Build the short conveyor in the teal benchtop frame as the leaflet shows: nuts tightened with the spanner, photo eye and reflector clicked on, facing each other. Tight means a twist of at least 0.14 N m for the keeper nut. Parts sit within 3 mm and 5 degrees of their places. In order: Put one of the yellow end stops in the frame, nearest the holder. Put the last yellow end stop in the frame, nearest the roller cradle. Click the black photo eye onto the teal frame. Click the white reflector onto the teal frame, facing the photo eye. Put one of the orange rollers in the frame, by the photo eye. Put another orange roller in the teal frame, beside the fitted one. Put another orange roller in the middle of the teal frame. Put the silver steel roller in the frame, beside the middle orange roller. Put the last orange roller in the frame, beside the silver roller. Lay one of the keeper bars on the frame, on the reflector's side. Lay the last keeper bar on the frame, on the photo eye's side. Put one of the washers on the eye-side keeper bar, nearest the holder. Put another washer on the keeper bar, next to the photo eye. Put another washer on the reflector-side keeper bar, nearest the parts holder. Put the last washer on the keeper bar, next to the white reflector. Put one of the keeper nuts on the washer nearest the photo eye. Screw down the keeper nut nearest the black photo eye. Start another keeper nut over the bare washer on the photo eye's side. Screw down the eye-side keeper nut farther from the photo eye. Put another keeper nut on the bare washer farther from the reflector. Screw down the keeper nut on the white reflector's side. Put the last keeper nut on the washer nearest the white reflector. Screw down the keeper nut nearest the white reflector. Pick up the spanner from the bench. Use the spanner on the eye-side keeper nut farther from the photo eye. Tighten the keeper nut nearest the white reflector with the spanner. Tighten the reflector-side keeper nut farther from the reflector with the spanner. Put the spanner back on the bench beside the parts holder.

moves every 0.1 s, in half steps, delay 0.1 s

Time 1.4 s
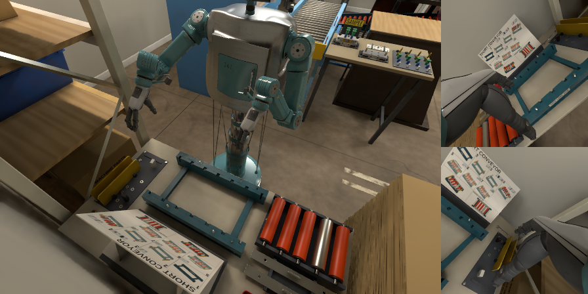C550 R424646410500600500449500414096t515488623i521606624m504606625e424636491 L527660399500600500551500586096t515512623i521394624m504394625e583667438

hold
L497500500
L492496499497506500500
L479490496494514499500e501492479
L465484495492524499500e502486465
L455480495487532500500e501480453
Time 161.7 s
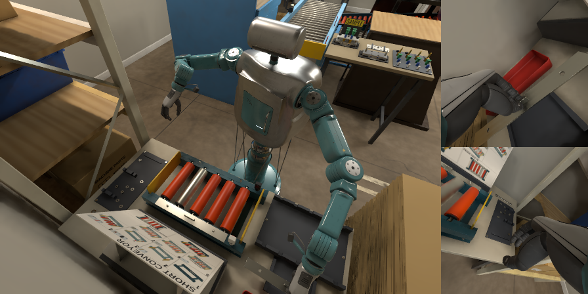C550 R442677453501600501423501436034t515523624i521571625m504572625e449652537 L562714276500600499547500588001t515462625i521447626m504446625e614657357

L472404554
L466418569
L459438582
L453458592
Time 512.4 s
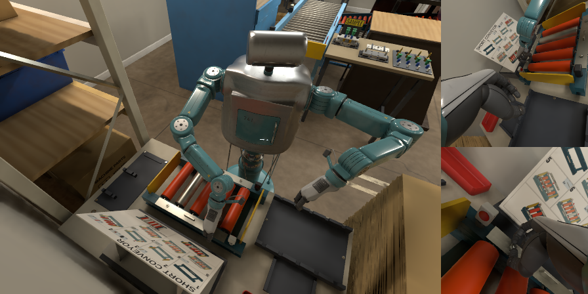C550 R493718324499600499453498412001t515535606i521558608m507545571e462654404 L575674335499600500589501545020t515471625i521436625m504436625e660633379

Rt503499500i499500500
Rt502498499i499503499
Rt501497499i499505499
Rt499498499i501504499
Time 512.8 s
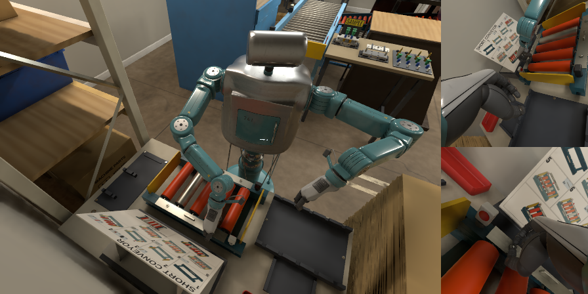C550 R494718324499600499453498412004t518533606i518560607m507545571e462654404 L575674335499600500589501545020t515471625i521436625m504436625e660633379

Rt495499500i505501500
Rt491501500i509498500
Rt489502500i509496500
Rt493503500i505496500
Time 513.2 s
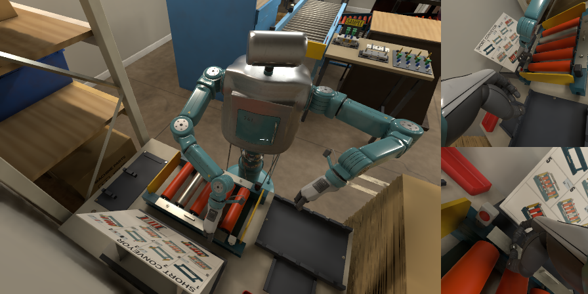C550 R494718324499600499453498412006t512532605i525561607m507545571e462654404 L575674335499600500589501545020t515471625i521436625m504436625e660633379

Rt499505500i501495500
Rt504507499i497493499
Rt505507499i496493498
Rt504504499
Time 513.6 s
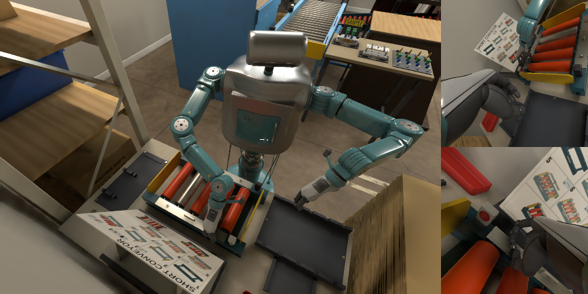C550 R494718324499600499453498412000t509537605i527555607m507545571e462654404 L575674335499600500589501545020t515471625i521436625m504436625e660633379

Rt504503499i497497498
Rt505502499i497497498
Rt506502499i496498498
Rt506502498i496498498
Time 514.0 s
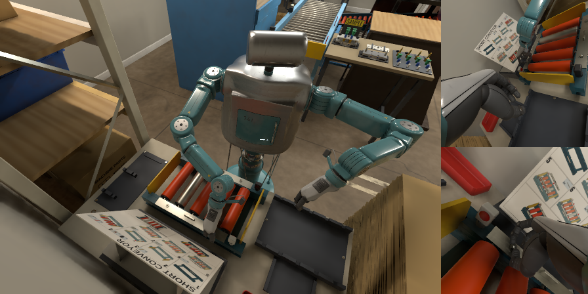C550 R494718324499600499453498412000t511536606i525556607m507545571e462654404 L575674335499600500589501545020t515471625i521436625m504436625e660633379

Rt506503498i496497498
Rt505503498i496497498
Rt505504498
hold
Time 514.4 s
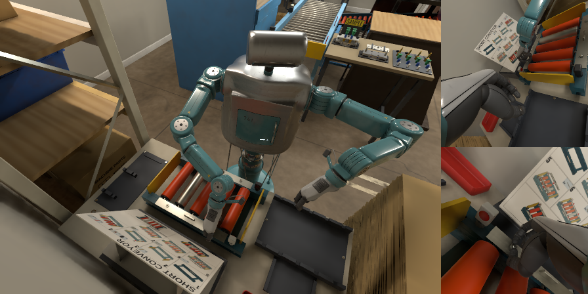C550 R494718324499600499453498412001t516535606i520558608m507545571e462654404 L575674335499600500589501545020t515471625i521436625m504436625e660633379

Rt502499500i499501500
Rt501497499i499505499
Ri500505499
Rt497498500i503503500
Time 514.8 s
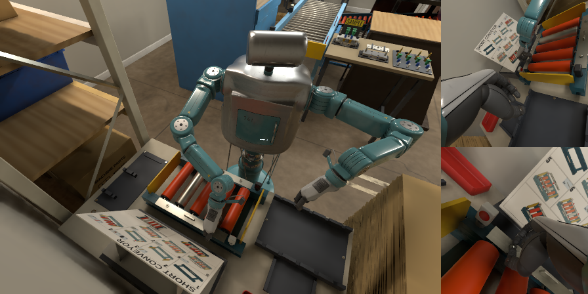C550 R494718324499600499453498412005t518533605i518561607m507545571e462654404 L575674335499600500589501545020t515471625i521436625m504436625e660633379

Rt492500500i507499500
Rt489502500i509496500
Rt491503500i507495500
Rt497504500i503495499
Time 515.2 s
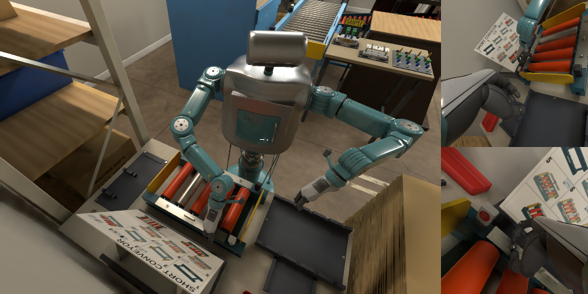C550 R494718324499600499453498412005t509533605i526560607m507545571e462654404 L575674335499600500589501545020t515471625i521436625m504436625e660633379

Rt502506500i499494499
Rt505507499i496493498
Rt505505499i496495499
R500502500t504503499
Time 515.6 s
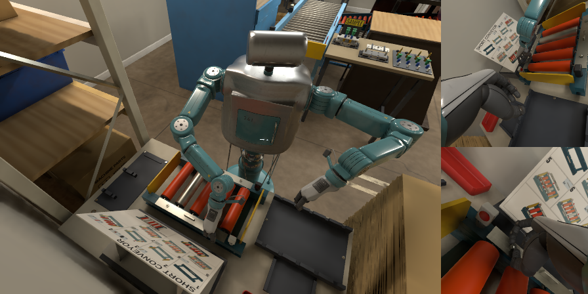C550 R494718324499600499453498412000t509538606i527555607m507545571e462654404 L575674335499600500589501545020t515471625i521436625m504436625e660633379

Rt505502499i497497498
Ri497497497
Rt505502498i496497497
Rt506503498i496497498
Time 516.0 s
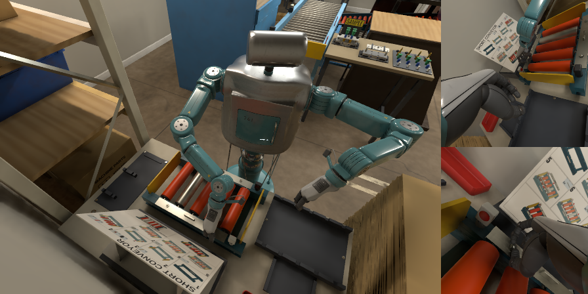C550 R494718324499600499453498412000t511536606i524556607m507545571e462654404 L575674335499600500589501545020t515471625i521436625m504436625e660633379

Rt506503498i496497498
R500500500t506504498
hold
Rt502499500i499501500
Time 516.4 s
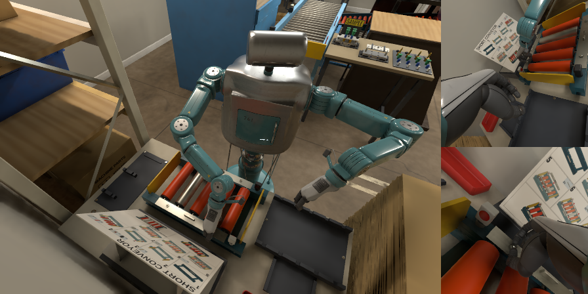C550 R493718324499600499453498412002t517535606i519558607m507545571e462654404 L575674335499600500589501545020t515471625i521436625m504436625e660633379

Rt502498500i499504500
Rt501497499i499505499
Rt499498499i502503499
Rt494499500i506501500
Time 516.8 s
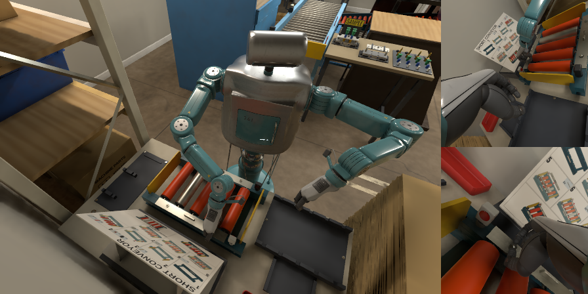C550 R494718324499600499453498412006t518532605i518562607m507545571e462654404 L575674335499600500589501545020t515471625i521436625m504436625e660633379

Rt490501500i509497500
Rt489502500i508496500
Rt494503500i504495500
Rt500505500i500495500
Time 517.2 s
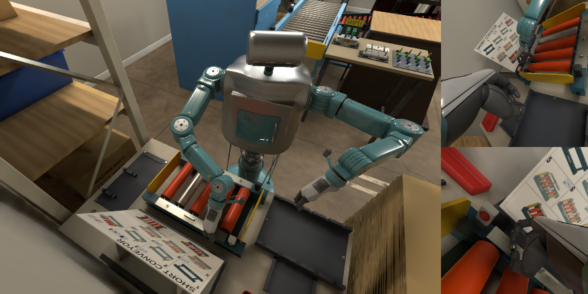C550 R494718324499600499453498412004t507533605i528559607m507545571e462654404 L575674335499600500589501545020t515471625i521436625m504436625e660633379

Rt504507499i496493499
Rt505507499i496494498
Rt505504499
Ri497497498
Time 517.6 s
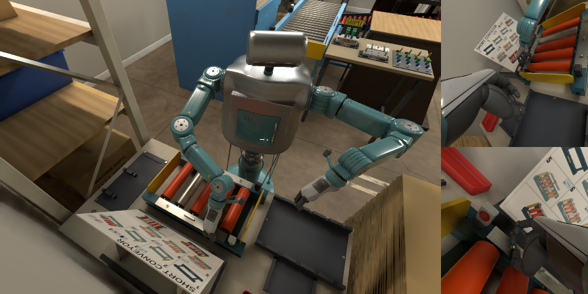C550 R494718324499600499453498412000t509537606i526555607m507545571e462654404 L575674335499600500589501545020t515471625i521436625m504436625e660633379

Rt505502499
Rt505502498i496497498
Rt506503498i496497498
Rt506503498i496497498
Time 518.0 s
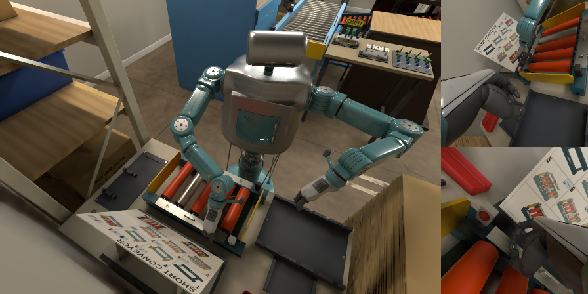C550 R493718324499600499453498412000t512536606i523556608m507545571e462654404 L575674335499600500589501545020t515471625i521436625m504436625e660633379

Rt506504498i497497498
hold
Rt504504498
Rt502499499i499502499
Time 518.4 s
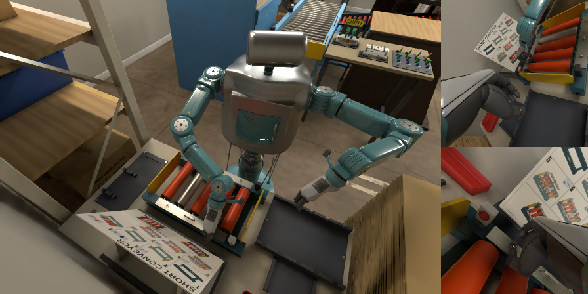C550 R493718324499600499453498412002t517535606i519558608m507545571e462654404 L575674335499600500589501545020t515471625i521436625m504436625e660633379

Rt502497499i499505499
Rt500497499i500505499
Rt496499500i504502500
Rt491501500i508499500
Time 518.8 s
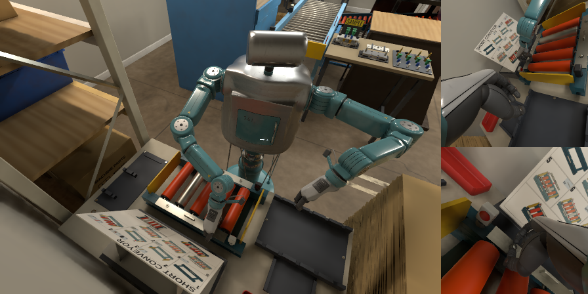C550 R494718324499600499453498412007t518532605i519562607m507545571e462654404 L575674335499600500589501545020t515471625i521436625m504436625e660633379

Rt489502500i509496500
Rt492503500i506496500
Rt497504500i501495500
Rt503506500i498494499
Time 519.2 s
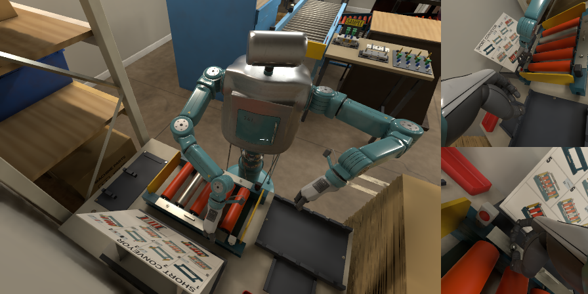C550 R494718324499600499453498412003t507534605i528559607m507545571e462654404 L575674335499600500589501545020t515471625i521436625m504436625e660633379

Rt505507499i496493498
Rt505504499
hold
Rt505502499i497497498
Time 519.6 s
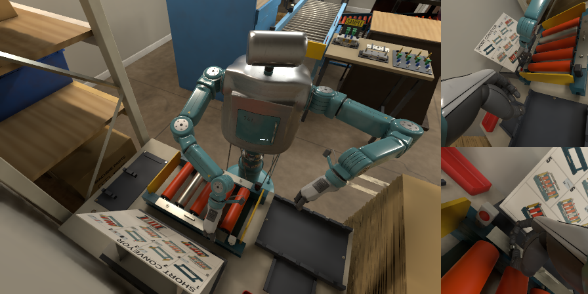C550 R494718324499600499453498412000t509537606i526555607m507545571e462654404 L575674335499600500589501545020t515471625i521436625m504436625e660633379

Rt505502499i496497498
Rt506502498i495498498
Rt506503498
Rt506504498i496497498
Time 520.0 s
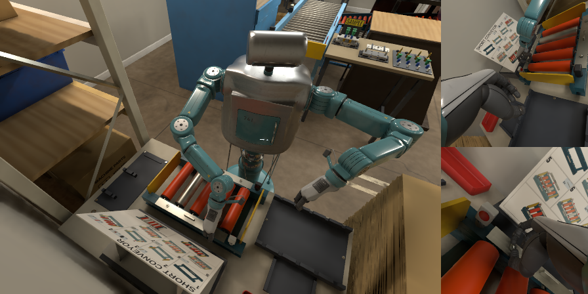C550 R493718324499600499453498412001t513535606i522557608m507545571e462654404 L575674335499600500589501545020t515471625i521436625m504436625e660633379

Rt505504498
Rt504504498
Rt502499499i499501499
Rt502498499i499504499
